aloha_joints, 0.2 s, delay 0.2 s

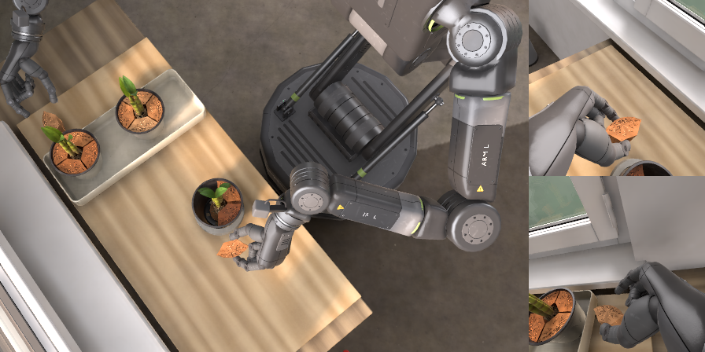R joints 63 37 -51 41 104 -48 9, 687 -303 107, 8 76 -64, 97 -20 -11, 32, tips 16 14 124, 15 79 125, 6 43 74, -10 40 66, -21 39 60. L joints 40 43 -44 112 24 -81 129, 545 204 114, 48 -54 -69, -47 -83 31, 16, tips 15 -25 124, 15 -66 125, 7 -45 63, -10 -42 56, -22 -42 51. Torso joints 289. Base. Camera 617 386 1239, -18 -23 -96, -78 62 0
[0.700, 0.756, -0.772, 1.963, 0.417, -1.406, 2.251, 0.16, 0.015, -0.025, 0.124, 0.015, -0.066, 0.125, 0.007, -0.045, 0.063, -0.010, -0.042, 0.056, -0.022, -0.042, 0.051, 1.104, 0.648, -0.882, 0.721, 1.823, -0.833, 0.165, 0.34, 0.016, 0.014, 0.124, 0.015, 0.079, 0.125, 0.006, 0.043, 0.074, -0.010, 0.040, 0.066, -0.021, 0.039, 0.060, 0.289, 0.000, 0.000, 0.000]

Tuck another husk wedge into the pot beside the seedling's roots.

[0.857, 0.716, -0.754, 1.734, 0.760, -1.245, 1.846, 0.01, 0.016, -0.035, 0.122, 0.017, -0.056, 0.123, 0.007, -0.045, 0.062, -0.010, -0.043, 0.056, -0.022, -0.041, 0.051, 1.103, 0.649, -0.882, 0.723, 1.823, -0.833, 0.165, 0.34, 0.015, 0.014, 0.124, 0.015, 0.079, 0.125, 0.006, 0.043, 0.074, -0.010, 0.040, 0.066, -0.021, 0.039, 0.060, 0.289, 0.000, 0.000, 0.000]
